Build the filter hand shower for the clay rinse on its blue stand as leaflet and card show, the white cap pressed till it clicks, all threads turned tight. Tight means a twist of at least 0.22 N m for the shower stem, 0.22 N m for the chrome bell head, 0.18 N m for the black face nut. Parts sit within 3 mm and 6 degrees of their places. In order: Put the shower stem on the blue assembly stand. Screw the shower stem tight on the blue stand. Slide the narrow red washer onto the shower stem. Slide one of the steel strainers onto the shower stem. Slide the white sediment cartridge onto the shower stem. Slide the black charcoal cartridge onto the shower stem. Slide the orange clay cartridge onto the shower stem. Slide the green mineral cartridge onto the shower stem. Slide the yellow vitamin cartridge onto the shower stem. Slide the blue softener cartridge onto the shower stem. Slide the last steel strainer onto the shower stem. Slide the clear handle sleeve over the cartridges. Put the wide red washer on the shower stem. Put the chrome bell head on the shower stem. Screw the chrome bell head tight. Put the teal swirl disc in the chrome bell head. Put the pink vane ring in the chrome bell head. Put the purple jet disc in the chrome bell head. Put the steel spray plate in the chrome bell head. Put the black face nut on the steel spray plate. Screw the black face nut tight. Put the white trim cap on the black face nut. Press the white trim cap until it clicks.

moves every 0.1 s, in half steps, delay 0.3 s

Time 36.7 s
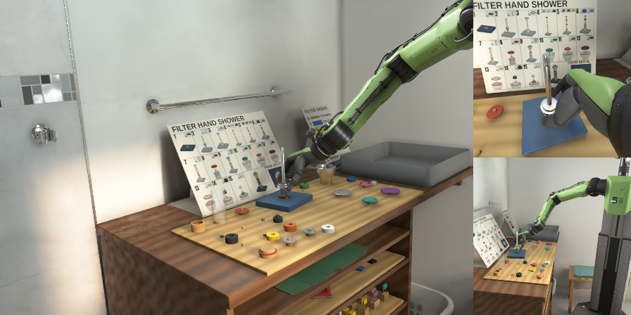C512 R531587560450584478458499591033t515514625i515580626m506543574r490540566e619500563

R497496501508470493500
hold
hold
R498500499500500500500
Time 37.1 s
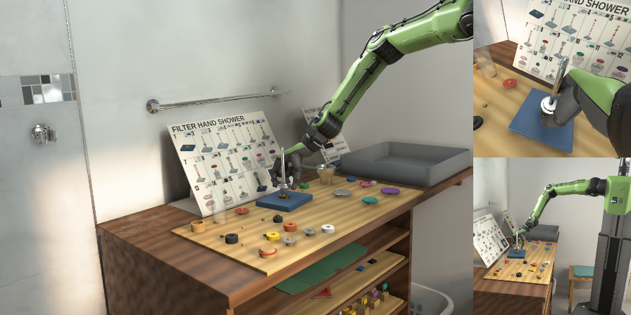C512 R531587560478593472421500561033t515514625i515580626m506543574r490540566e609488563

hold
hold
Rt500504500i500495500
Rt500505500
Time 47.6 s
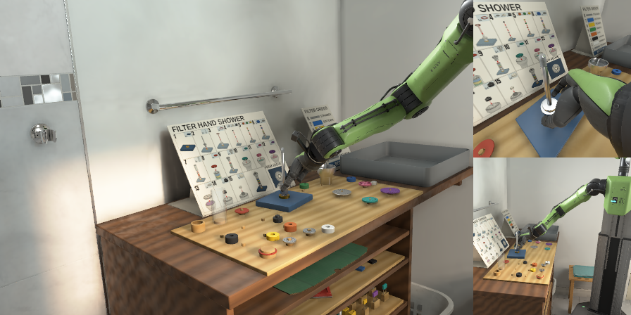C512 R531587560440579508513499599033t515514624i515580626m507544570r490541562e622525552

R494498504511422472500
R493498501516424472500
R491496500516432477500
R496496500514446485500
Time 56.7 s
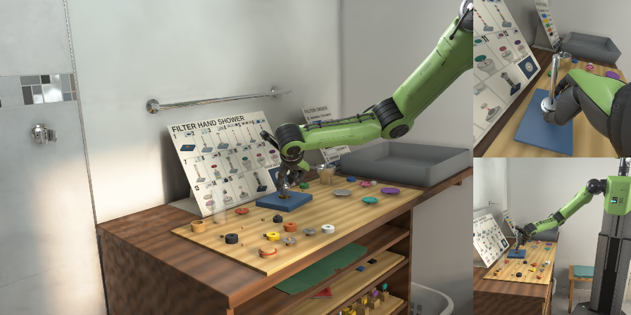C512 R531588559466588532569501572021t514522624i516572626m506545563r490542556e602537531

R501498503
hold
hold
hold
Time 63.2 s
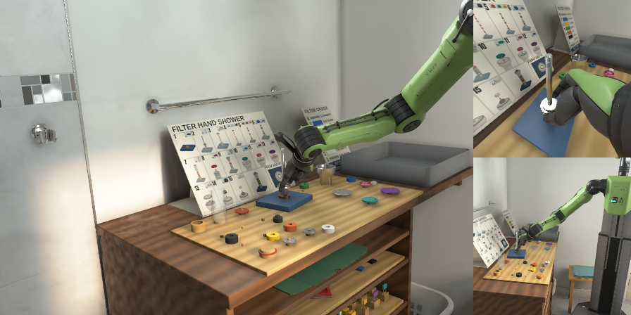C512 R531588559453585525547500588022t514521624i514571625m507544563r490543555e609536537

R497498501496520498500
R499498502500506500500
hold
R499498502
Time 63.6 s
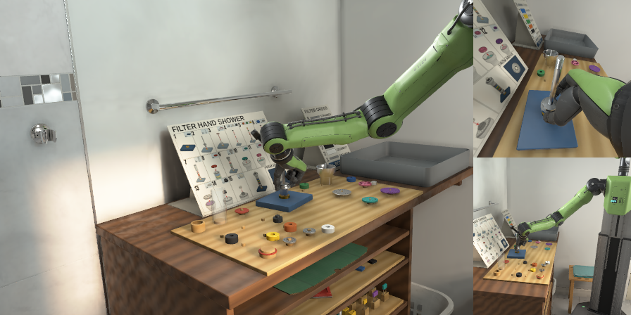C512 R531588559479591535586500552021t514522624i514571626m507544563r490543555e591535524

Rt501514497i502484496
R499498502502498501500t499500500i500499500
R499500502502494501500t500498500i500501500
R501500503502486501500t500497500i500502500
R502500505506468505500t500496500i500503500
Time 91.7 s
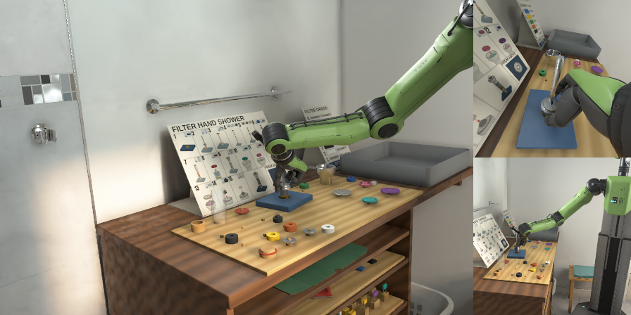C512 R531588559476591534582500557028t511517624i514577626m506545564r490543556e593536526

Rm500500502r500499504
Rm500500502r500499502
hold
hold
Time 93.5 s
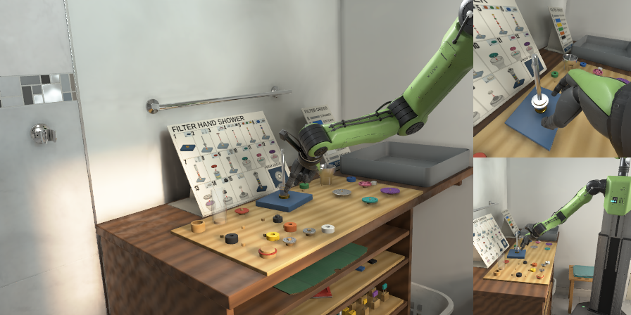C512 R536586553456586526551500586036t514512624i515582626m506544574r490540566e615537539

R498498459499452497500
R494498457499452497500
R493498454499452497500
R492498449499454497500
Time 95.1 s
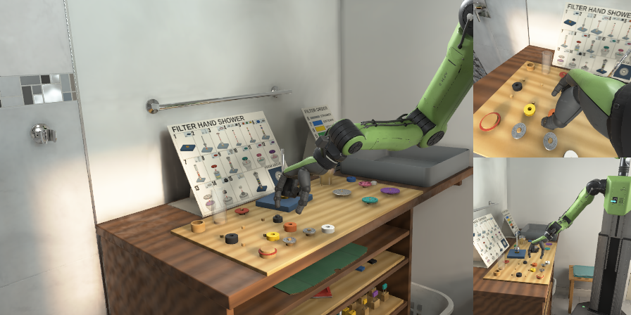C512 R526584498468590471433500575036t514512624i515582626m506544574r490540566e623546530

R455510415504472497500
R466512437504478497500
R480512459503486499500
R492508480
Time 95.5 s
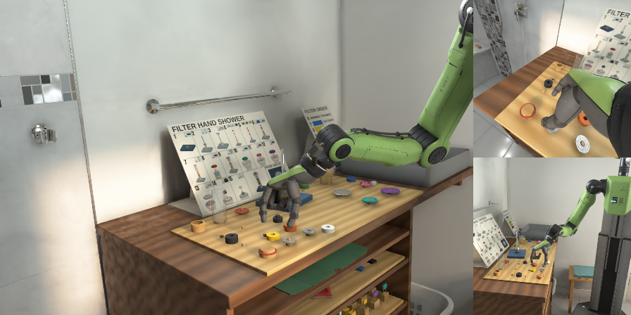C512 R517586479477592468418500558036t514512624i515582626m506544574r490540566e616554511

R496502494500498500500
hold
hold
hold
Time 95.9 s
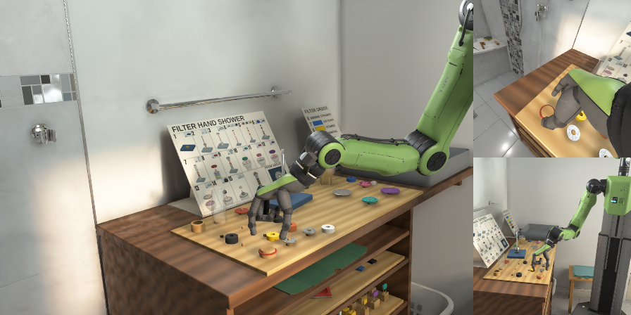C512 R512588469482593467412500548036t514512624i515582626m506544574r490540566e611555501

hold
hold
R500502500
hold
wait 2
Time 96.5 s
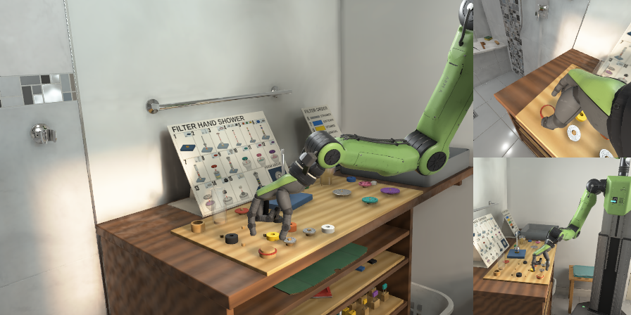C512 R512588469482593467412500548036t514512624i515582626m506544574r490540566e611555501

R500518500500498500500
R499538502
R499544502500496500500
R499538502
R500528500
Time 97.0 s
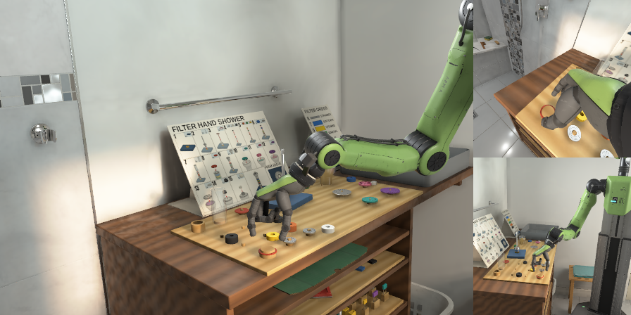C512 R512590469483593467412500547036t514512624i515582626m506544574r490540566e611555501

R500520500499498502500
hold
hold
hold
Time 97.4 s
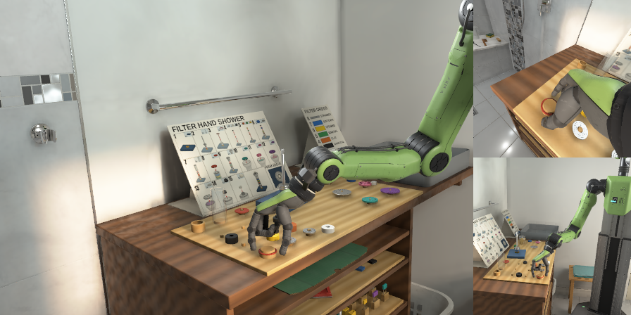C512 R511598469483593467411500546036t514512624i515582626m506544574r490540566e612556500

R501502503502498501500t501499500
R502498501503496504500
R501498503503496504500
R499498502
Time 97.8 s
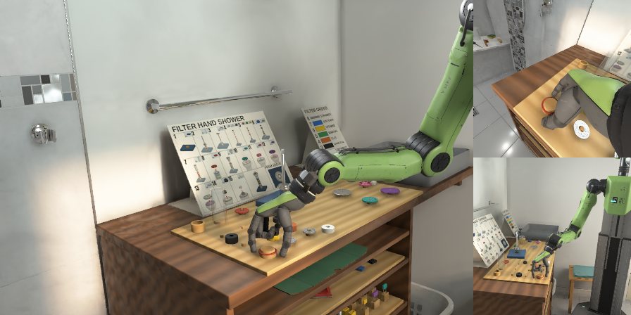C512 R512598469483593466411500545036t514512624i515582626m506544574r490540566e612556500

Rt500498500
hold
Rt500499500
hold
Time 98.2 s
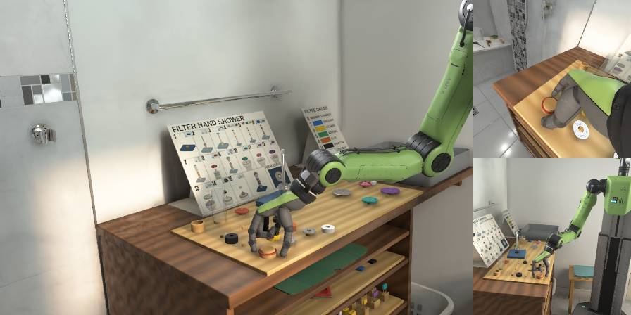C512 R512598469482593467410498543037t516511624i515582626m506544574r490540566e613556500

Rt500505500i500495500
hold
Ri500495500
Rt499504500i500495500
Rt499504500i500495500
Ri500494500
Rt500504500i500494500
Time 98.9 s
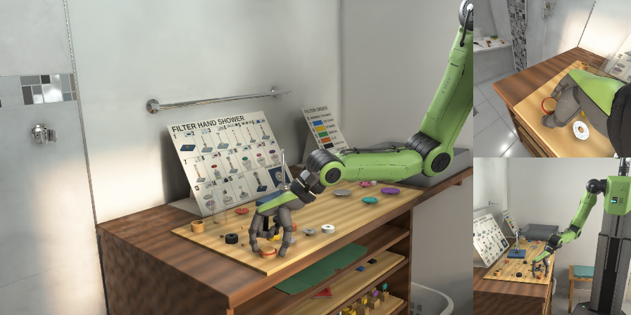C512 R512598469482593467410498543031t516515624i515577626m506544574r490540566e613556500

Rt500504500i500499500
Rt501500500i500497499
Rt501504499i501493498m500500499
Rt500508499i501488498m500500497r500500497
Rt500511498i501486497
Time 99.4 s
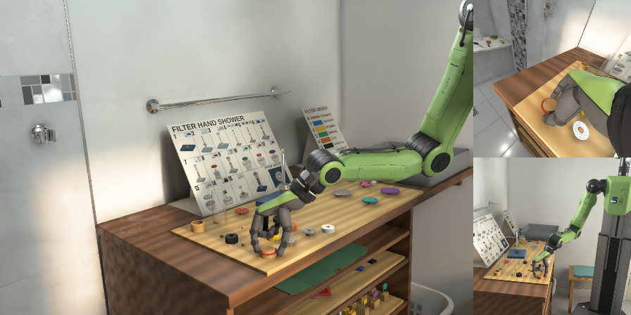C512 R512598469482593467410498543025t515519624i515573626m506544574r490540566e613556500

R500492500498502499500m500500497r500500497
R502482501497506496500t501511498m500500497r500500497
R500458509498512495500m500500497
R498430528499518497500t500507499i501491499m500500497r500500497
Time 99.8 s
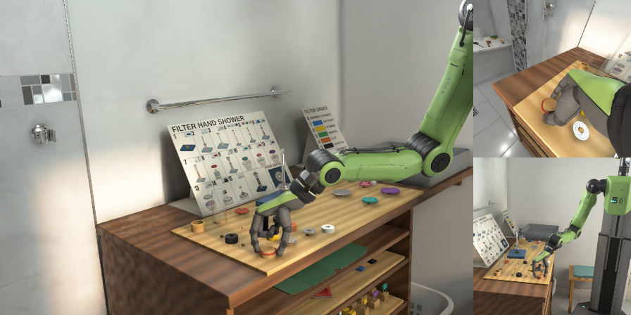C512 R511598469482593467410498543023t515519624i515572625m506544572r490540564e613556500

R494410544500524500500t500508499i502491499m500500497r500501497
R495406555500528500500t500507499i502493499m500500497
R492406561500534500500t500508499i502491498m500500497r500501498
R492406565500536500500t500510499i501490498m500500497r500501498
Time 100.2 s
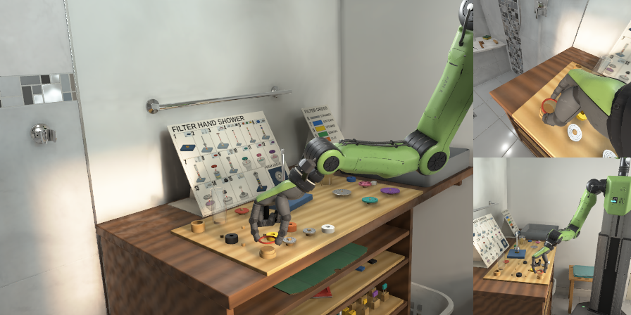C512 R511590472481593467413500550023t515519624i514571625m507544568r490540561e611555503

R492408567501540498500t501511498i501489497m500501498
R491410569501542498500t501512498i501489498m500501498r500501498
R491416569501540498500r500501499
R491424564500538500500
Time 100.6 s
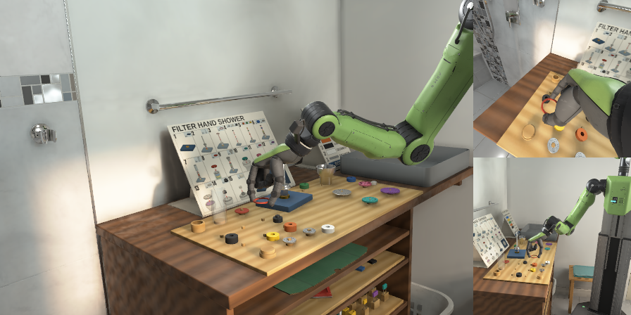C512 R510570484474592472427500568024t515519624i516571625m507544565r490541558e604550511

R494442553500530500500
R495464538500522500500
R497482523501512498500t501508499i501492499
Rt501505499i500495499m500500501r500500501
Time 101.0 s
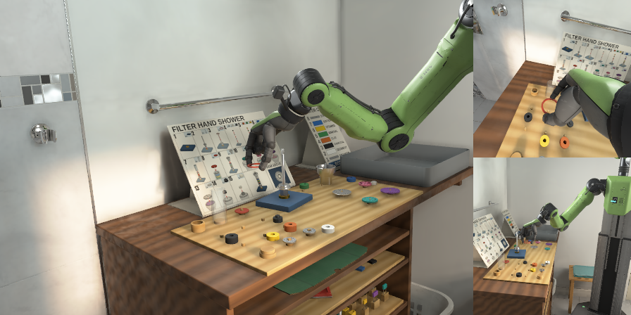C512 R507553498467593481449500586024t515519624i515571625m507545563r490543556e595542517

Rm500500502r500499502
Rm500500503
Rr500499502
B500500496
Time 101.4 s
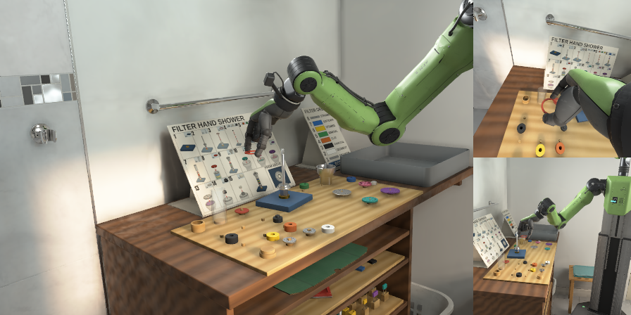C512 R507548503466593484459500591024t515519624i515571626m507545563r490543556e591539519

R500500500 B500500484
B500500467
R503500504 B500500451
B500500439
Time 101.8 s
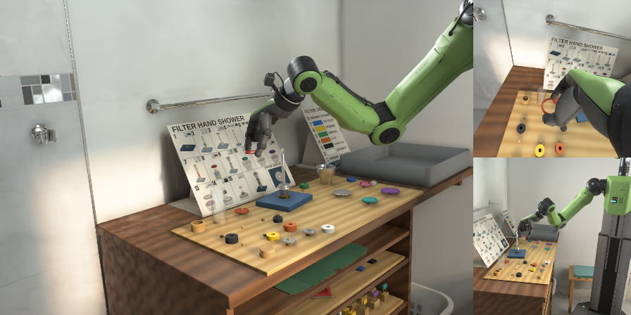C512 R507548504466593485459500591024t515519624i515571625m507545566r490542558e592539519

B500500432
R500500500 B500500429
B500500431
B500500437
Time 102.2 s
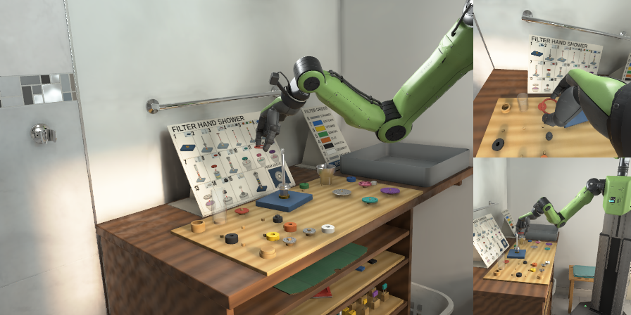C512 R515548524465593489471500596024t515519624i515571625m507545566r490542559e601539528

B500500449
R500498500500500500500 B500500464
R499498497 B500500481
hold
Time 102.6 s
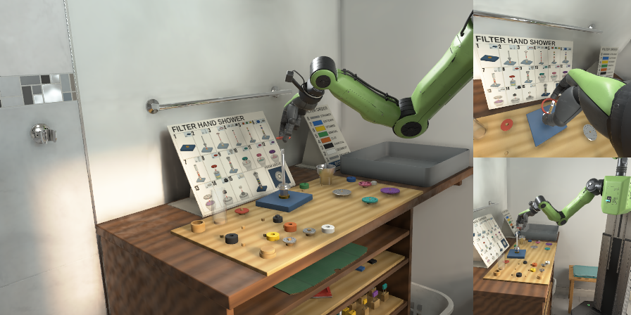C512 R533548553463593496490500600024t515519624i515571625m507545566r490542559e618539540

R497500496
Rt499505499m500499501r500500501
R500500500
hold
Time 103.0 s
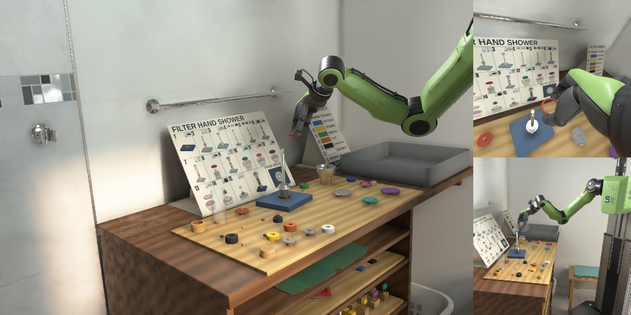C512 R540548562463593499497500600024t515519624i515571625m507545566r490542559e624539543

hold
R500502500
R498516499500496500500
R497530496500494500500
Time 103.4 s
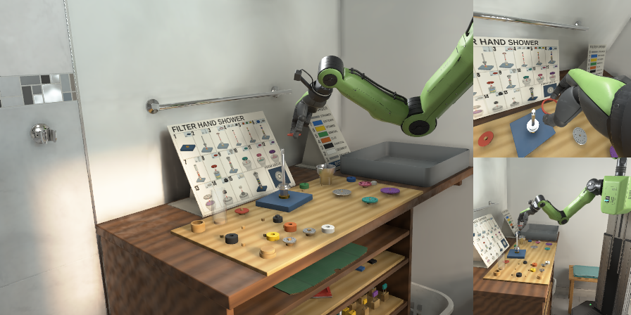C512 R540548562463593499497500600024t514518624i515571625m507544567r490542560e624539543

R497536496500494500500
R498532499500494500500
R498520499
hold
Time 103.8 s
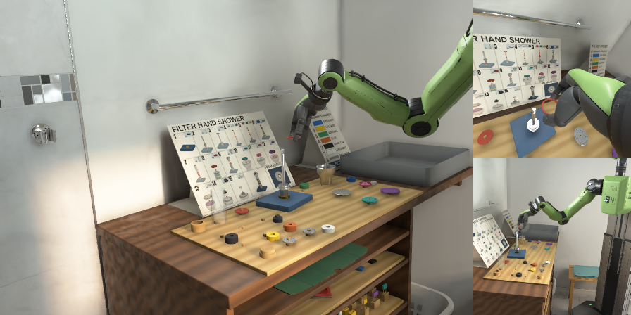C512 R539551561463593498495500600024t514518624i515571625m507544567r490542560e625540543

hold
Rt501506500
hold
hold
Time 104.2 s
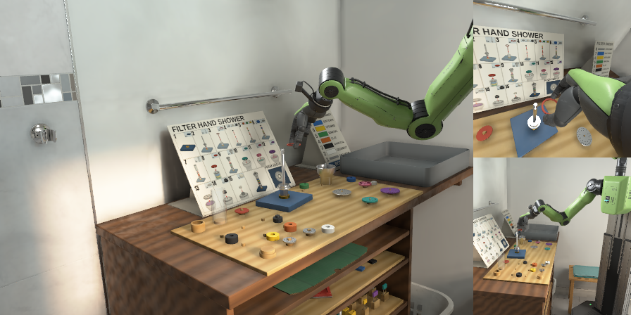C512 R539556561463593497492500600024t514518624i515571625m507544567r490542560e627541542

hold
R486500497500494500500
R470500497500490500500
R462502495500488500500
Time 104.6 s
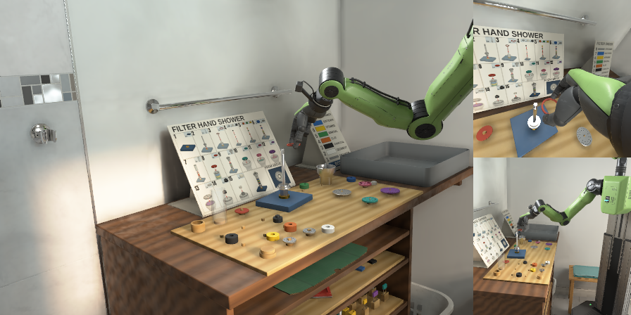C512 R539556561463593497492500600024t514518624i515571625m507544567r490542560e627541542

R462504495500488500500
R473506496500490500500
R484506497501494503500
R495510497
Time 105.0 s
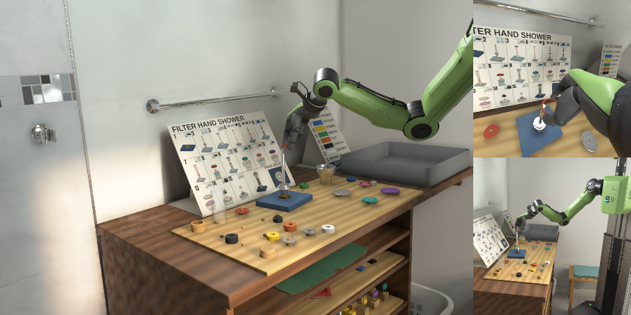C512 R533556560464593494485500599024t514518624i515571625m507544567r490542560e624541540

R500514500500498500500
R500528500500496500500
R500544500500494500500
R500558500500492500500
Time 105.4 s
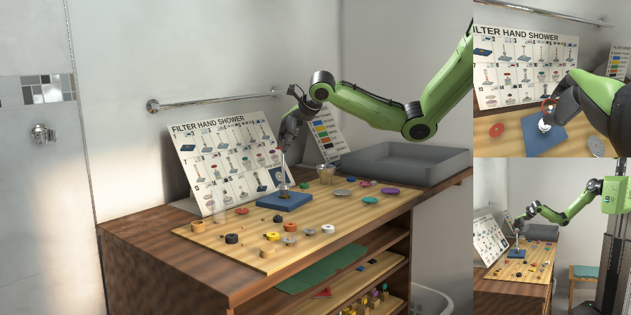C512 R530558560463593493481500598024t514518624i515571625m507544567r490542560e622542539

R500564500500490500500
R500568500500490500500
R500568500500490500500
R500566500499490502500
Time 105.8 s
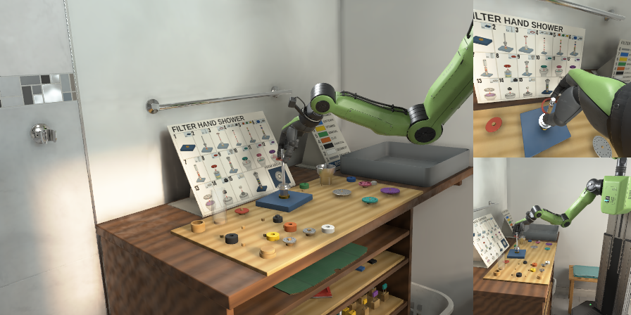C512 R530567560464593491476500597024t514518624i515571625m507544567r490542560e625544538

R500560500500490500500
R502546501500492500500
R500530500
hold
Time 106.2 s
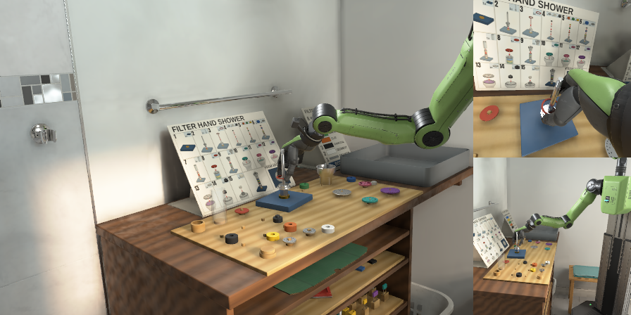C512 R530580560464593489470500595024t514518624i515571625m507544567r490542560e629546535

R500504500
hold
hold
Rt501504499i501496499
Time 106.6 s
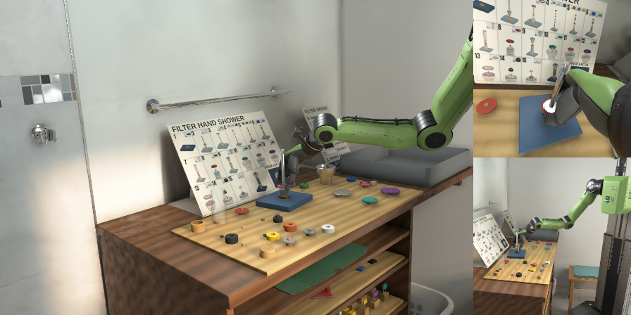C512 R530587560465593487467500594024t515519624i515571625m507544567r490542560e630547534

Rt500502500i500499500
Rt500499500i500501500
Rt500498500i500502500
Rt500497500i500503500
Rt500496500i500505500
Rt500496500i500507500m500500503r500499503
Rt500498500i500505500m500500505r500499505
Rm500500506r500499505
Rt500501500
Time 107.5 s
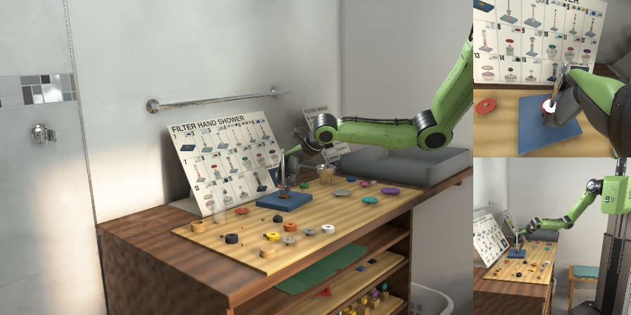C512 R530587560465593487467500594030t515514624i515576625m507544567r490542560e630547534

Rm500500503r500500502
hold
hold
R515490501500504500500
R532480498500506500500
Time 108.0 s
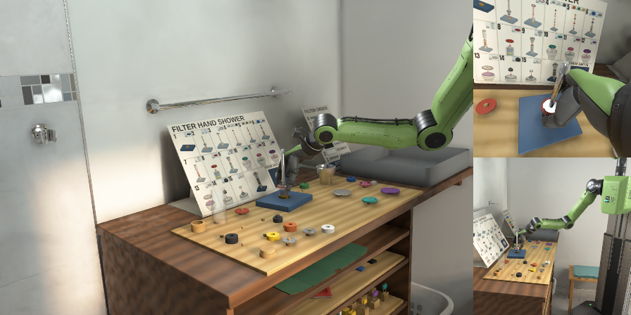C512 R530587560465593487467500594033t515514624i515579625m507544574r490540565e630547534

R546472478
R549470450501494498500
R534480417502478496500
R513492393500464496500
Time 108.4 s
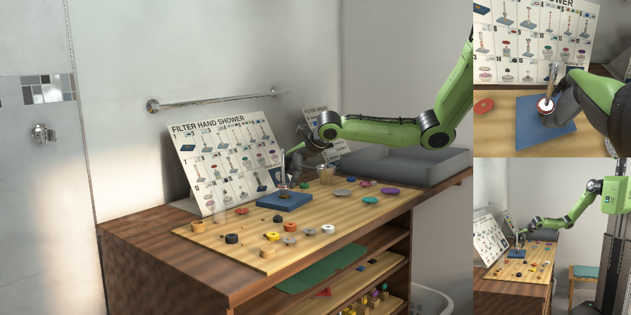C512 R534585560464593489469500595033t515514624i515579625m507544574r490540566e633547536

R493502383500458496500
R482506382502456496500
R475510383502454496500
R473512382502456496500
